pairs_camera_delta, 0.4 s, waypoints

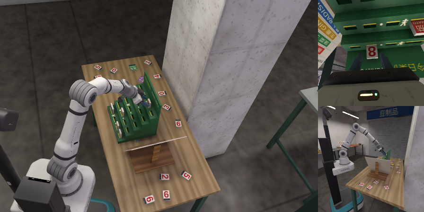R -81 -28 1742, 54 35 77, -33 -75 58, 52. Base. Camera 1572, 11 -63 -77

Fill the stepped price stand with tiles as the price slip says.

position x=+42 y=-12 z=-99 rotation rx=-0.8 ry=+0.3 rz=+1.8 | base forward=+0 left=+0 turn_left=+0.0
